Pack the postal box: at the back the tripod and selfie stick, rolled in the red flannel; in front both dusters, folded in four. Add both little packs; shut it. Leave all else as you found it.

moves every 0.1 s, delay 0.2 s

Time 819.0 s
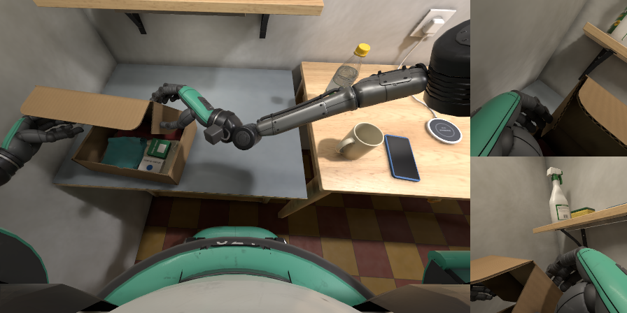C563 R457584322410543503476444579043t515518624i522576626m504575625r488576622l472578609e579537299 L395595323574536557562500421050t515486624i521421625m504420626r488420621l473418610e391562195 E500555

R499506495504500499500i499494499 L500504497
R500506495503500499500e496501501 L500504498
R500506495503500499500 L500503498
R499506495504500499500t499503500 L500503498i500501501
R499506495504500499500 L500504498
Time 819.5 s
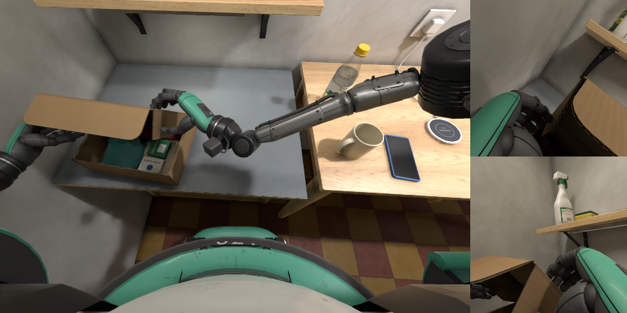C563 R457586320410544506475439575043t515518624i521576626m504575625r488576622l472578609e577538299 L395598321574536557562500421050t515486624i521420625m504420626r488420621l473418610e393564195 E500555

R499506496504500499500 L500504498
R499506496504499499500 L500504498
R500506496504500499500 L500504498
R500506496504500499500 L500504498
R499506496503500499500 L501504498
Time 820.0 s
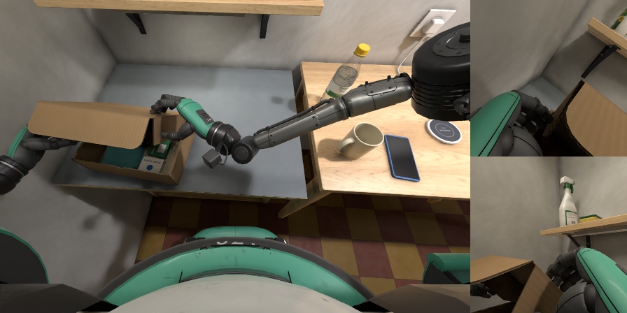C563 R456589318411545509474434570042t515518624i521575625m504575625r488576622l472578609e576540299 L395600320574536557562500421050t515486624i521421626m504420626r488420621l473418610e394566194 E500555

R499506496503500499500 L501504498
R500507496504500500500e500509498 L500504499
R500507497504500500500t500503500e501511497 L500504499
R500506497504500499500i500494499e502511497 L500504498i501501499
R500506497504500499500e502510497 L500504498
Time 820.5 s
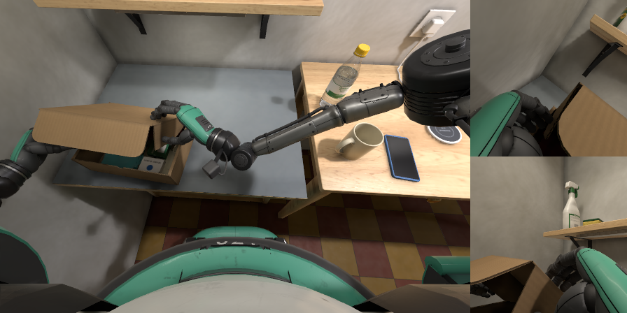C563 R456592316411544512473429565042t515518624i521575625m504575625r488576622l472578609e575542299 L395602319574536557562500421050t515486624i521421626m504420626r488420621l473418610e396568194 E500555

R500507497504500499500 L500504499
R500506497504500499500 L500504499
R500507497504500499500 L500505498
R500507497504500499500 L500504498
R500505498 L501503499
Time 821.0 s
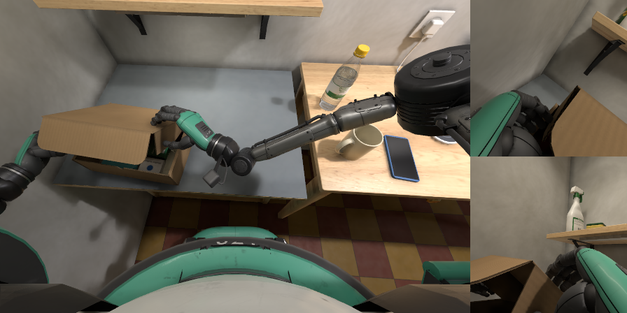C563 R456594314412545515472425560042t515518625i521576625m504575625r488576622l472578609e575547298 L394605318574536557562500421050t515486624i521420625m504420626r488420621l473418610e397570193 E500555

R500503499
Li500502501
Ri499494499
hold
hold
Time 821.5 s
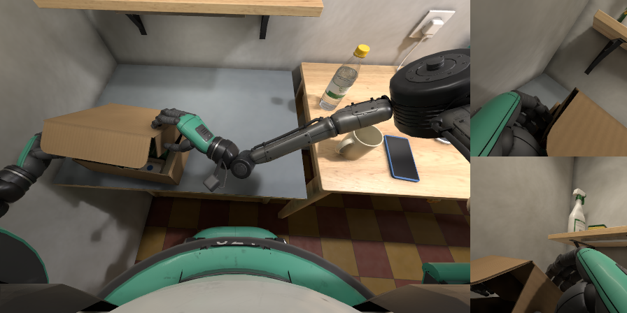C563 R456596313412545516471423558042t515518625i521575625m504575625r488576622l472578609e574548298 L394606318574536557562500421050t515486624i521420625m504420626r488420621l473418610e398570193 E500555

R501501501501499497500 L499499500t500501500i500501500m500499500r500499500l500499500
R502500502501497495500 L497499499500499500500t500504500i500497500m500496500r500496500l500496500
R502500502501497494500 L496500499500497500500i500496500
R502500502501497494500t500502499e505493501 L496500498500497501500i501496500
R501499502501497494500e507495499 L496499498500498501500
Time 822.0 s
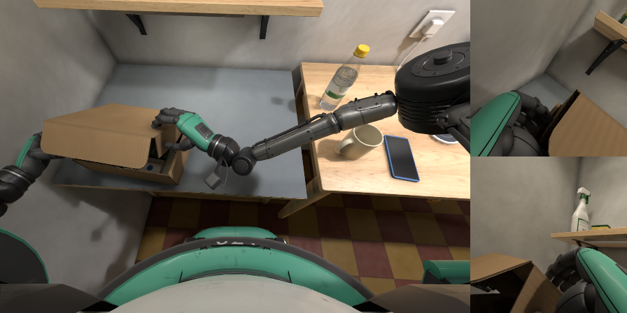C563 R456596314414549514466424556041t515518625i521575625m504575625r488576622l472578609e575546298 L393606318573536558563500422054t515488624i521419626m504418626r488418621l473415610e398570193 E500555

R501498502502496494500 L495500497500498500500i500499499
R500498502502496495500 L495500495500497500500
R500499502501497495500 L495501492500496500500i499500500
R501498501501497495500i500497499 L496500489500496500500
R501498501502497495500t500502500i500498500 L496499485500496500500i500501500
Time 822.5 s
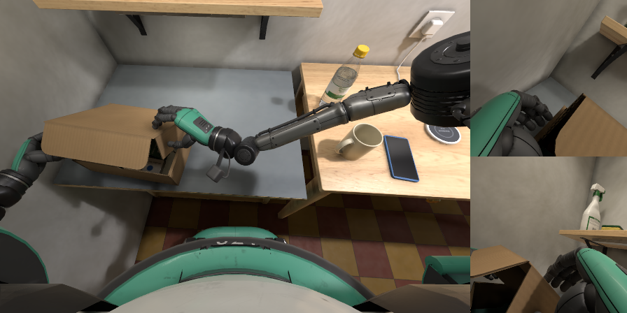C563 R457596314419557511455427551041t515518624i520573625m504575625r488576622l472578609e577542298 L391606316569536562567500425058t515490624i521416625m504417625r488416621l473414610e400570191 E500555

R500499501502497495500 L496499482500496500500
R500499501501496495500i501499500 L496500480500496500500e512496484
R501499501501496495500i501500500 L497500479500496500500
R501499501501497495500t500499501 L498500479500496500500
R500498501501497495500i500500501 L498499479500496499500
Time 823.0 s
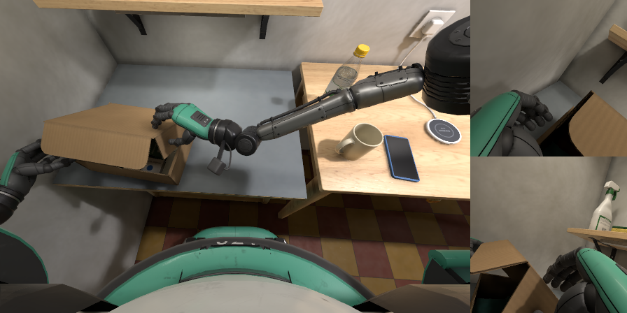C563 R457595315424564507445430546039t515520624i521573625m504575625r488576622l472578609e577536299 L388606307564537567572500431058t515490624i521417625m504417625r488416621l473414610e405568184 E500555

R500498500502497495500 L499499480500496500500
R500498500502497495500t500499500i500501500 L500498481502499505500
R500498501502497494500 L501497481503502511500
R500499501502497494500 L502495480503504513500
R500498500502497494500i500501500 L503493480503504513500e522503493
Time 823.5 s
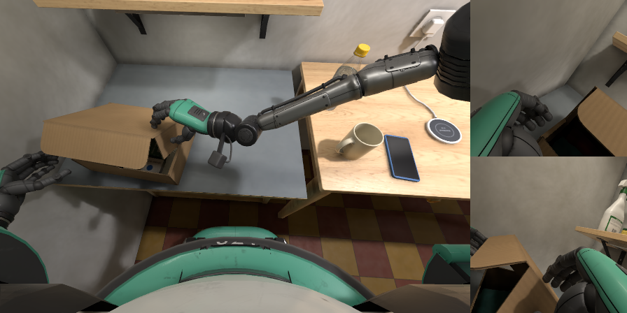C563 R458594315430571505437435541041t515519625i521574626m504575625r488576622l472578609e577531300 L388605296559538571575505435058t515490624i521417625m504417625r488416621l473414610e415568176 E500555

R500498500503497494500 L503493481504504513500e521502493
R500498500503497494500 L503493483504504512500e521504495
R500499501502497495500 L504494486503504512500
R500499501502497495500 L504495490503504513500
R500499500502498495500 L505496493503504513500
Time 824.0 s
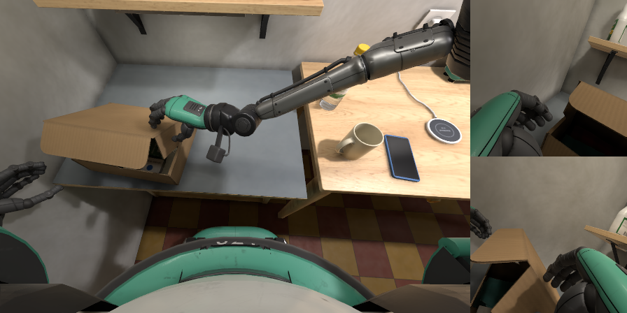C563 R458594316438578505428440535042t515518625i521575625m504575625r488576622l472578609e575524300 L389602286553548570567527431058t515490624i521417625m504417625r488416621l473414610e428570172 E500555

R500500499502499496500 L505497496504504513500
R500501499502499497500 L505497497504504513500
R500501499502499498500i500499500 L506497497503504514500
R500500499502499497500 L507498497503504514500
R500500499502499497500i500498500 L508498497504504513500
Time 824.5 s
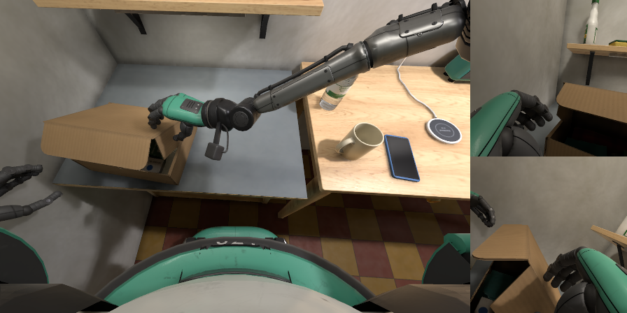C563 R459594316443582506423444531043t515518625i521576625m504575625r488576622l472578609e573519300 L391600283545556570553546429058t515490624i521417625m504417625r488416621l473414610e436573172 E500555

R499501499502499497500 L508498498504504513500e509502501
R499501499502499497500i500497500 L509498498503504513500e504497498
R500500499502499497500 L509498498503505514500e502495496
R500501499502499497500 L509499498503504514500e501494495
R500501499502499497500 L509499499503504513500e501494495
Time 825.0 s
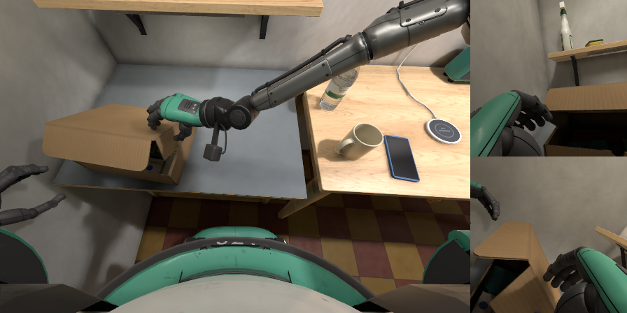C563 R459594316447584508420447527042t515518625i521576626m504575625r488576622l472578609e570516300 L395600282535562570533562429058t515490624i521417625m504417625r488416621l473414610e441575173 E500555

R500501499502500497500i500497500e497496500 L509499499504504513500e501494495
R500500500502500497500e499498500 L509499499504504513500e500493495
R500501499501499497500i500496499 L508500499503504513500e499494496
L508499501502503511500e499495497
R499501499 L508499503502502508500e500497498
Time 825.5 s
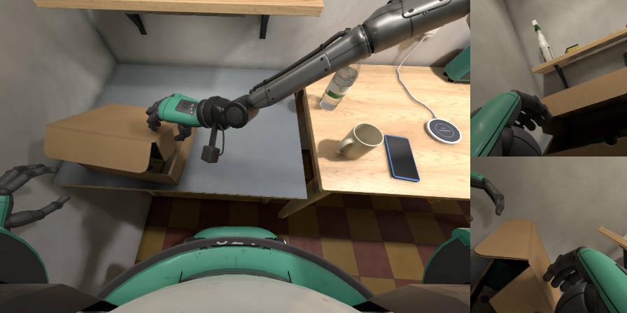C563 R459594315451587511417450525042t515518625i521576626m504575625r488576622l472578609e568513300 L399599281524564573511572432058t515490624i521417625m504417625r488416621l473414610e442572170 E500555

R500502499501500500500 L508500504502502506500e501500500
R500502498i501497500 L507500505502502506500e500502502
R500503498 L508500507502502506500e501504503
R500503498e503507501 L508500508501502506500
R500503498e506508501 L508499509501502507500
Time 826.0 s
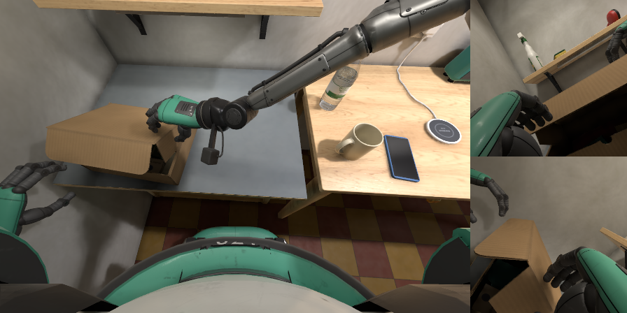C563 R459595315452587512416451524042t515518625i521575625m504575625r488576622l472578609e567512300 L403599283517565574497576435058t515490624i521417625m504417625r488416621l473414610e442571169 E500555

R500503498i500498500e503507501 L507499509502502506500
Ri500498500 L504500506501501504500
hold
L500499500500500500500
Ri500499500
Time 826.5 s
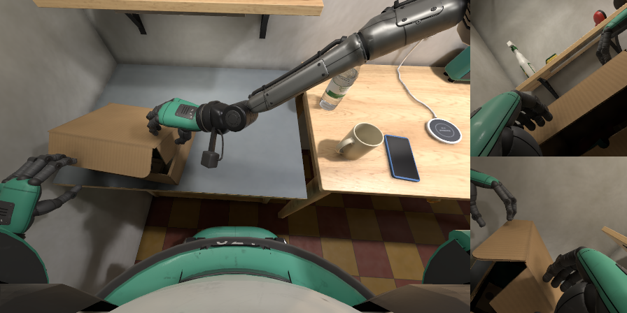C563 R459596314452587511416451524041t515518625i521574625m504575625r488576622l472578609e568515300 L406599287513565575488576436058t515490624i521417625m504417625r488416621l473414610e442573171 E500555

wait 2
Ri500500499 L500500499
L501500499
hold
Ri500501501
Ri500501501
hold
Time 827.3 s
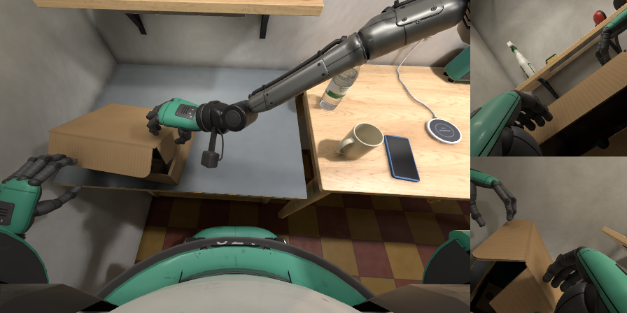C563 R459596314452587511416451524042t515518625i521575625m504575625r488576622l472578609e568515300 L407599287513565575488576437058t515490624i521417625m504417625r488416621l473414610e443573171 E500555

Ri500501500 L499501500
L499503502
L499504503
R500500500499499500500 L499505503
Ri500499500 L500505503
L500504503
R500500500 L500504503
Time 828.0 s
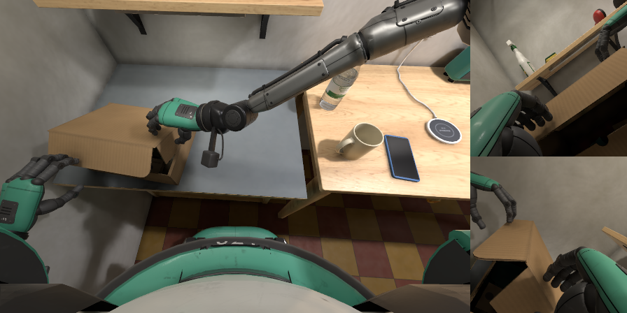C563 R459596314452587511416451523042t515518625i521576626m504575625r488576622l472578609e569515300 L406601288513565575489576437058t515490624i521417625m504417625r488416621l473414610e442574172 E500555

L500505503
L500505503
L500504504m499501500
L500504504
L501505504
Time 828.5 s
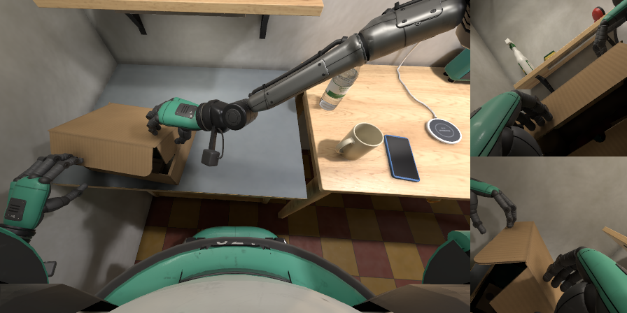C563 R458596314452587510416451523042t515518625i521576626m504575625r488576622l472578609e569516300 L406603290513564575488577437058t515490624i521417625m504416625r488416621l473414610e442576173 E500555

L501505504
L501505504
L501505504
L501504504
L500504504
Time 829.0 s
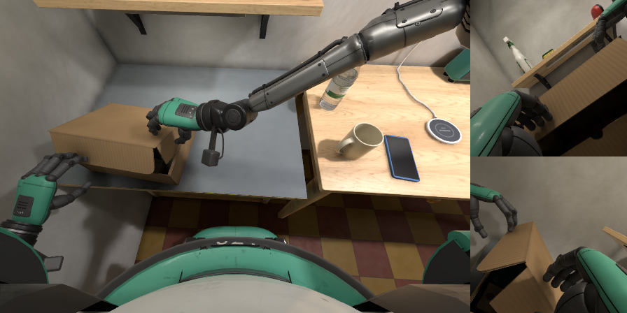C563 R458596314452587510416451523042t515518625i521575626m504575625r488576622l472578609e569516300 L407606292513564575488577437058t515490624i521417625m503416625r488416621l473414610e441577175 E500555

R500500500 L500505504m501501500
L501505505
L501504505
R500501499 L501504505
L501505505i500501501m500499500
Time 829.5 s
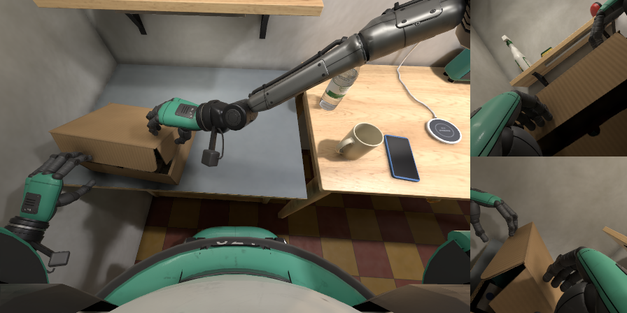C563 R458596314452587510416451523042t515518625i521575626m504575625r488576622l472578609e569516300 L407608294514564575489577437058t515490624i521416625m504417625r488416621l473414610e441579176 E500555

R500501500 L501505505
R500501500 L501504505
R500501500 L500504505
R500502499 L500504505
R499502499 L501504505
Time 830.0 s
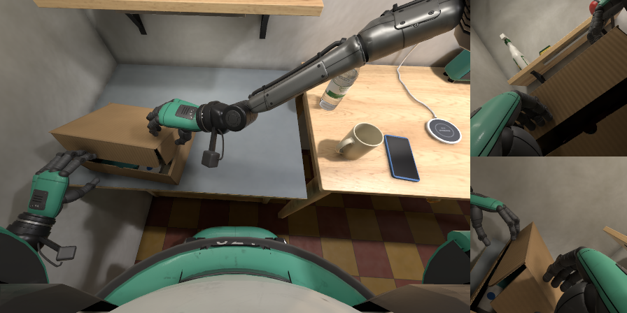C563 R458597314452587510416451523042t515518625i521575626m504575625r488576622l472578609e569516300 L407610296514564575488577437058t515490624i521417626m504416625r488416621l473414610e440581178 E500555

L501502504
L501501503
Li500498499
hold
hold
